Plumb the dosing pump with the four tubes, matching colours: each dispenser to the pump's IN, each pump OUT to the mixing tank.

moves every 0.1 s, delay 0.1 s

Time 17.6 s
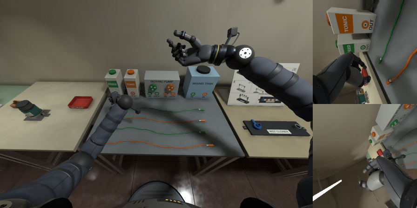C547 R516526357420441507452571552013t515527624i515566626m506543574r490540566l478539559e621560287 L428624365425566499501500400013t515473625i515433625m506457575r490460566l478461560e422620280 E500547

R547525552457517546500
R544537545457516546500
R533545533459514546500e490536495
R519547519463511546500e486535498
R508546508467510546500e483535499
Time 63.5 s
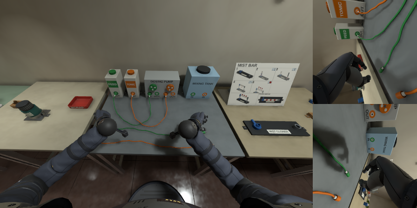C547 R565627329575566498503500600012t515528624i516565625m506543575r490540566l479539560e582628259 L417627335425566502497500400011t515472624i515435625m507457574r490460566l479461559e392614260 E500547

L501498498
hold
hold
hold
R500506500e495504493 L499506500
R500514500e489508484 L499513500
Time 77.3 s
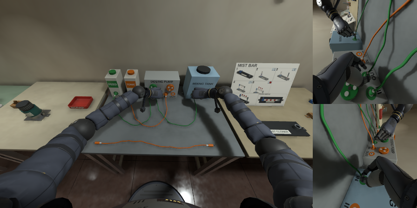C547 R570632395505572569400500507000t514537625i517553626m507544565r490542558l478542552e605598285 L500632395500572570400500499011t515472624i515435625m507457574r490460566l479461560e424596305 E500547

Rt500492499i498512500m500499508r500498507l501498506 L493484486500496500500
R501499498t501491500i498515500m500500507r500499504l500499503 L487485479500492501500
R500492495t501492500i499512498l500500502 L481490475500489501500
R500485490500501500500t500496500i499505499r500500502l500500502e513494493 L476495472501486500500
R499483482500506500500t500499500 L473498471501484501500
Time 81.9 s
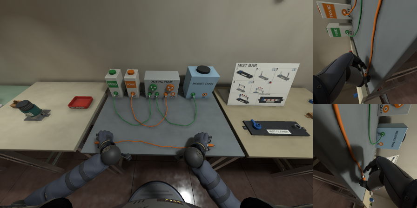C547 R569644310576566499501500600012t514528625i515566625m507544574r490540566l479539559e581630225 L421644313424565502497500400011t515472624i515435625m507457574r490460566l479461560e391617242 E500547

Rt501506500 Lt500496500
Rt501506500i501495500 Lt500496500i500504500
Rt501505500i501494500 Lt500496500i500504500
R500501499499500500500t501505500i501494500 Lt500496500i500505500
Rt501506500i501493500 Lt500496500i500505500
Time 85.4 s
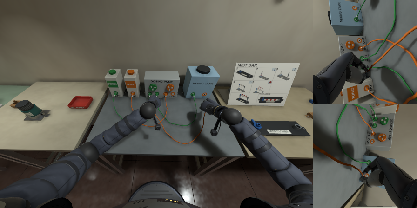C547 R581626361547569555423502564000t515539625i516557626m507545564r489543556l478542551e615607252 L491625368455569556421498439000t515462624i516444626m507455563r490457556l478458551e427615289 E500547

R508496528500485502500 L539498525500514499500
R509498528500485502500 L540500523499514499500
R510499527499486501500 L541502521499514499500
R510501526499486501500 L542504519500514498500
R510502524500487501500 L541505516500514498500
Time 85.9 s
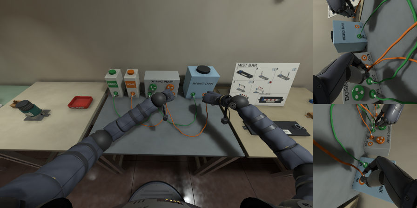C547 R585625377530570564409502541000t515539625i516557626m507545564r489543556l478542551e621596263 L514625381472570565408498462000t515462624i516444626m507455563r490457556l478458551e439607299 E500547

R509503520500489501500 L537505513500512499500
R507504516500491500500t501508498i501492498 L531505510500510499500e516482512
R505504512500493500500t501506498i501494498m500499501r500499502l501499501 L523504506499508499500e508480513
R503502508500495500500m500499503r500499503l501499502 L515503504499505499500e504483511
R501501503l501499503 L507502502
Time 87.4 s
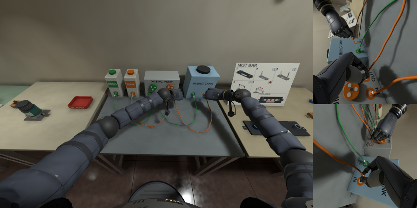C547 R590627387516571569403500522000t515538625i516557626m506543568r490541560l478541554e617595273 L532631390495572569400500493000t515462624i516444626m506455566r490458558l478459553e448595308 E500547

L499503504
hold
hold
hold
L499500500501500499500
L499500501502500499500
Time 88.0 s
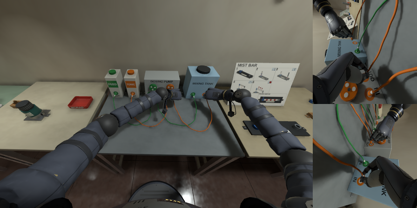C547 R590627387516571569403500523000t515538625i516557626m506543568r490541560l478541554e617595273 L531633392498572569400500498000t515462624i516444626m507455565r490458558l478459553e448593309 E500547

L500500502
L500499504501500500500
L500499505
L499500506
L498500507
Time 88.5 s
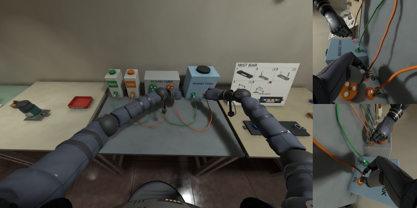C547 R590627387516571569403500523000t515538625i516557626m506543568r490541560l478541554e617595273 L531633394499571571400500498000t515462624i516444626m507455565r490458558l478459553e448593309 E500547

L497500509t501490497i502510497m500500499r500499499l500499499
L495501511t500488496i502512496m500500498
L494501512
Lt499492498i501508498m499500500l501500500
Lm500501503r500501502l501501502
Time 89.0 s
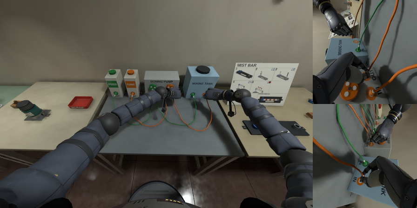C547 R589627387516571569403500523000t515538625i516557626m506543568r490541560l478541554e617595274 L531632396499571570400501498000t517462624i517445626m507455563r490457557l478458552e450592311 E500547

Li501508497m500501504
Lt498491497r500501503l500501503
Lm500500502
L493503512
L492503515e502491504
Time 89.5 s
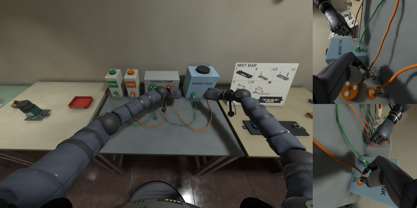C547 R589627387516571569403500523000t515538625i516557626m506543568r490541560l478541554e617595274 L531632396499571570400501498000t517463625i517445626m507456567r490458560l478460554e450591311 E500547

L491503518e502488506
L491502520e503489505
L490503519e503493503
Le502496502
R501505504500498500500 L489504515
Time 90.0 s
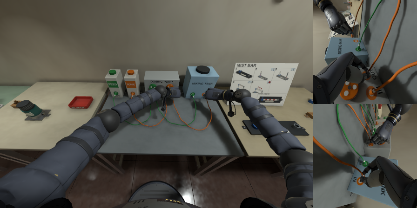C547 R589627387516571569403500522000t515538625i516557626m506543568r490541560l478541554e616595275 L531632398500571570400501499000t518463625i517445625m507456568r490458560l478460555e450588313 E500547

R502508505500496500500
R504510506500495500500 L491503511
R505511508500494500500 L494503507
R504511508500494500500 L496503503
R503509508500494500500 L497502499
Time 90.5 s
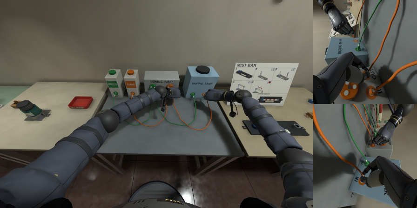C547 R591630389511570570401500515000t515538625i516557626m506543568r490541560l478541554e614596276 L531632397500571570400501499000t517462624i517444626m507456568r490458560l478460555e449589312 E500547

R502506507501496500500 L498501497
R501503505501498500500 L499501497t500492498m500500501r500500501
R500501502 L500501497t501491498i501511497l501500500
Lt502490497i502512496m500500499r500500499
R500499499 Lt502489496i502513495l501500499
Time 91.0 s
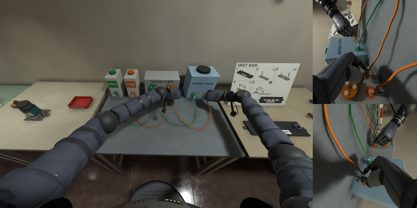C547 R592633391506569572400500509000t515538625i516557626m506543568r490541560l478541554e612597279 L531633395499570571400500498000t514461624i516443626m507456568r490458561l478460555e448590311 E500547

L500501498t502488496i503515495m500500498r500500498
R500500500 Lt502487495i503516494m500500498l500499498
R499500500 Lt502485495r500499498
L500500500500500500500t502484494i502517493m500499498l500499498
Lt503484494i503518493m500499498r499499498
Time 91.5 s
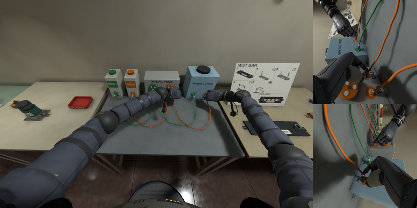C547 R592633391506569572400500509000t515538625i516557626m506543568r490541560l478541554e612597279 L531632395499570571400500497000t514460624i517444626m507456566r490458559l479459553e448590311 E500547

L500500499t502486495i502516494
Lt502495498i500507497
Lt502498499i498504498m500501502r500501501l500501501
Lm500501503r500501502l501501502
Lm500501503r500501503l501501503
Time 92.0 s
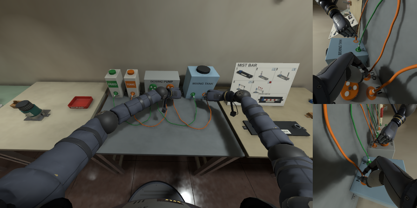C547 R592633391506569572400500509000t515538625i516557626m506543568r490541560l478541554e612597279 L531632395499570571400500498000t512457623i517448625m507455565r490458558l478459552e448590311 E500547

Lm500500502l501500502
Lt503498500i500503499m500500502r500500502
R500500501 Lt503506501i499495500m500500504r500501503l500500502
R500500503 Lt503513501i498489500m499500506r500501505l500500503
R500500504 Lt503513501i499488500
R500499505 Lt501511501i499490501r500501503l500500502
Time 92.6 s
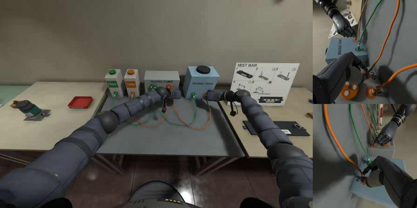C547 R592633392506569572400500509000t515538625i516557626m506543568r490541560l478541554e611597279 L531633395498570571400500497001t515465624i516442625m506456572r490459564l478460557e448590311 E500547

R500499505 Lt500505501m500500501r500500502
R500499506
R501498508 Ll500501501
R501498509t500509498i501492498 Lt500499500
R502499511t499510497m500501499r500501500
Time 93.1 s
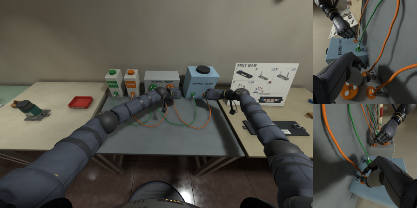C547 R592632394506570571400500508000t516538625i517556626m506544568r490541560l478541554e610596283 L531632396498570571400500497012t515472625i515435626m506456574r490460566l478460559e448590312 E500547

R502500512t499510497i500492497m500501498r500501499l500500499
R502499514i500492497 L499501502l501500501
R502500516 L499502503
R502501518
R503501515
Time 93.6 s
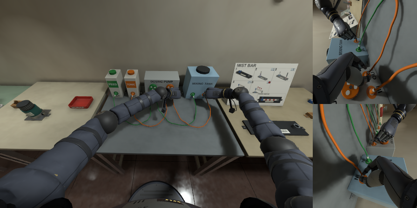C547 R592633397505571571400500507000t518537625i517555625m506545566r490542559l478541553e608595286 L531632396499570571400500497011t515472625i515435626m506456574r490460566l479461560e448590312 E500547

hold
R505500514
R506501514
R505500512
R503500508
R503500504 L502503503
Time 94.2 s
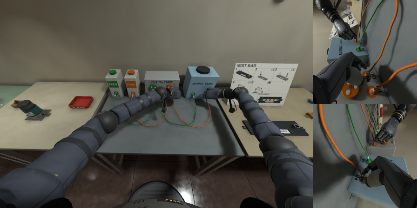C547 R593633397505571571400500507000t518537625i517555625m506545566r490542559l478541553e608595287 L531632396499570571400501497011t515472625i515435626m506456574r490460567l479461560e448590313 E500547

R502500501
R501500499
R500500497
R500500497t500511497
Rt500509497i501493498m500500499r500500499
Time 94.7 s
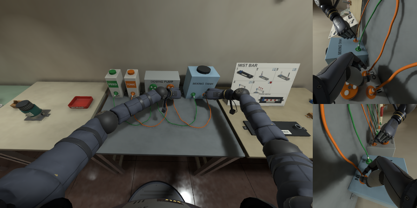C547 R593633394506569572400500509000t515538625i516556626m506545566r490542559l478541553e609596282 L531632395499570571400500498011t515472625i515435626m506456574r490460567l479461560e448590311 E500547

Rt501508498i501494498
Ri501492498m501500500r501500500
Rt501508498m500500501r500500501 Lt500501500
Rt501505498i501495498m500500502l501500501 L499496497t500505500i500495500
Rt501495499i500504499m500501503r500499504l501499503 L498491493
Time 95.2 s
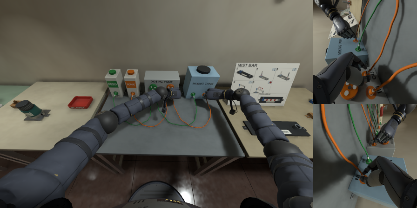C547 R593632394506569572400500509000t514539625i516557626m507545565r490542558l478541553e610596282 L531632395499570571400500497011t515472625i515435626m506456574r490460567l479461560e448590311 E500547

Rt501486499i499512499m500499506l500499504 L494485487
Rt501484500i499513500m500500504r500500504 L489481481
R499494497i499511500r500500503 L483482476499498500500
R499488494m500500502l500500502 L477486472498495500500
R498482486500501500500i500501500r500500502 L473490470499494500500
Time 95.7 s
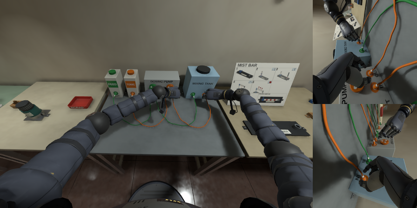C547 R593632393506570572400500509017t515525624i515569625m506545571r490541563l478540557e610596281 L526624387498571571400500496018t515476625i516430626m506456574r490460567l479461560e437591310 E500547

R497478477499503500500r500499502 L471492469499494500500
R496480468499505500500m500500502l501500501 L471492469498493500500
R494483461499506500500e528487462 L471492469498493500500
R492487457498507500500m500500501e528481461 L472493469499494500500
R491489456498507501500 L472493470499494500500
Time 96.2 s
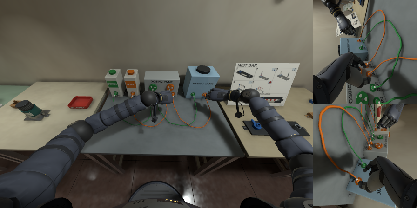C547 R591622379512570570401500516020t515523624i515570625m507544574r490540566l479539559e622592267 L510620370490572568401501484019t515476625i516430626m506456574r490460567l479461560e420597303 E500547

R491489457498507501500t500501500 L471493470498494500500
R492489457498508501500 L471494470498494500500
R492490460498507501500 L474494472499494500500
R493491464498506501500 L477494476499494500500
R495493473498505501500 L483496482499496500500
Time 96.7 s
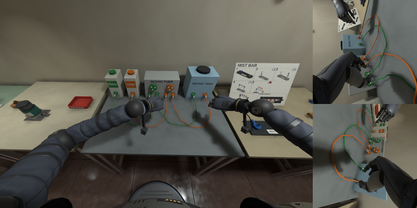C547 R587616355521573565405500530019t515523624i515570625m507544574r490540566l479539559e634576247 L495616354483573566404501474019t515476625i516430626m506456574r490460567l479461560e406600295 E500547

R496495481498504501500 L488498487499497500500
R498498490 L493499493
hold
R500500500
hold
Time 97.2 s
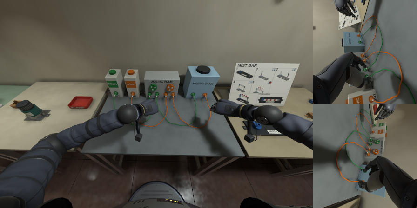C547 R585614346523574563406500535019t515523624i515570625m507544574r490540566l479539559e637562243 L489614347480574564405501469019t515476625i516430626m506456574r490460567l479461560e402600291 E500547

hold
hold
hold
hold
hold
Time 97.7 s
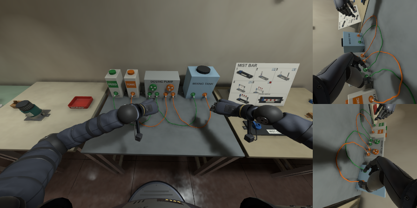C547 R585614346523575562406500535019t515523624i515570625m507544574r490540566l479539559e637562243 L489614347480574564405501469019t515476625i516430626m506456574r490460567l479461560e402600291 E500547

hold
hold
hold
hold
hold
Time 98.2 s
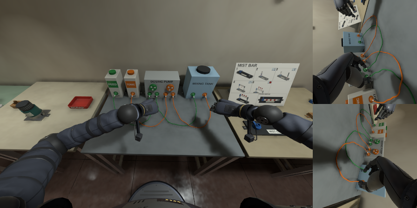C547 R585614346523575562406500535019t515523624i515570625m507544574r490540566l479539559e637562242 L489614347480574564405501469019t515476625i516430626m506456574r490460567l479461560e402600291 E500547

done
